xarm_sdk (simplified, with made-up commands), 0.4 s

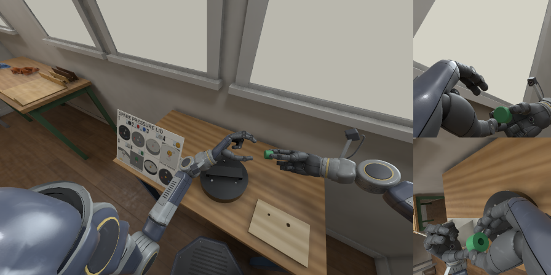R 426 -139 1163, -9 100 -3, 71 4 -70, 23, tips 15 27 124, 24 64 125, 6 64 125, -11 43 56, -22 42 51. L 431 -68 1170, -1 -100 0, -71 0 -71, 46, tips 15 -16 125, 23 -77 125, 6 -77 125, -10 -40 66, -22 -39 60. Base. Camera 110 16 1557, 65 15 -74, 23 -97 0
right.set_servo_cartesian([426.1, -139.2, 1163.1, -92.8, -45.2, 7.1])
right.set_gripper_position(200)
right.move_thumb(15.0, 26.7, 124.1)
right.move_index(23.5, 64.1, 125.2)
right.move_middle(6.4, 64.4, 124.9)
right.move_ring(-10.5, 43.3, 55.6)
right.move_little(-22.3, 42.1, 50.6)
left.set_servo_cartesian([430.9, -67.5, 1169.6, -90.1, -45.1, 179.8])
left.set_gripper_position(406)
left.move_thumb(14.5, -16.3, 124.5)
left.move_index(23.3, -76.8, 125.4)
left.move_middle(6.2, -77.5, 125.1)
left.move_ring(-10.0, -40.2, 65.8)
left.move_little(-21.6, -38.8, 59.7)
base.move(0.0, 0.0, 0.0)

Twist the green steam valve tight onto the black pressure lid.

right.set_servo_cartesian([432.1, -125.5, 1169.5, -89.6, -40.2, 0.0])
right.set_gripper_position(69)
right.move_thumb(16.0, 36.9, 121.7)
right.move_index(22.6, 58.2, 123.7)
right.move_middle(6.3, 61.1, 123.5)
right.move_ring(-10.3, 42.8, 55.9)
right.move_little(-21.9, 42.1, 50.5)
left.set_servo_cartesian([430.8, -67.4, 1169.8, -90.2, -45.1, 179.8])
left.set_gripper_position(408)
left.move_thumb(14.6, -16.0, 124.5)
left.move_middle(6.2, -77.2, 125.0)
left.move_ring(-10.1, -40.7, 64.9)
left.move_little(-21.4, -38.7, 59.8)
base.move(0.1, 0.1, 0.0)
